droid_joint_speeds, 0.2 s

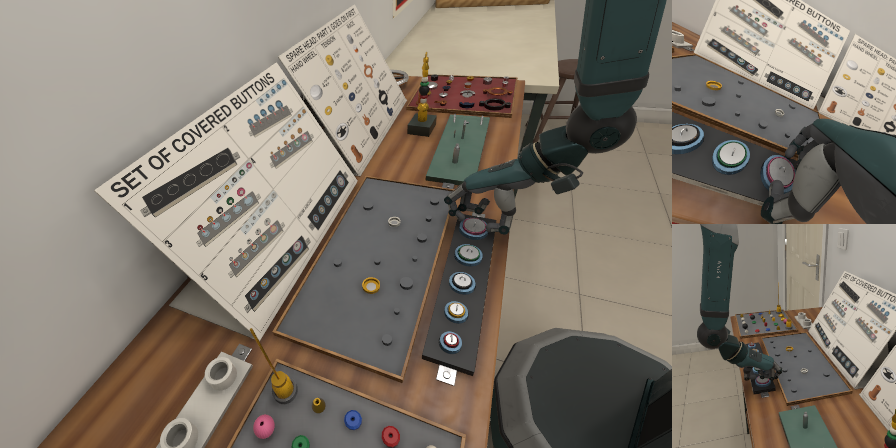R joints -23 51 140 -51 23, 406 176 20, -1 25 -97, 100 9 1, 24, tips 17 20 107, 17 73 107, 6 44 69. Torso joints 725. Camera 253 643 474, 55 -49 -68, -74 -67 -12

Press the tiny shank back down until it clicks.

[0.00, 0.00, 0.00, 0.00, 0.00, 0.76, 0.000, 0.000, 0.000, 0.000, 0.000, 0.000, 0.000, 0.000, 0.007, 0.000]
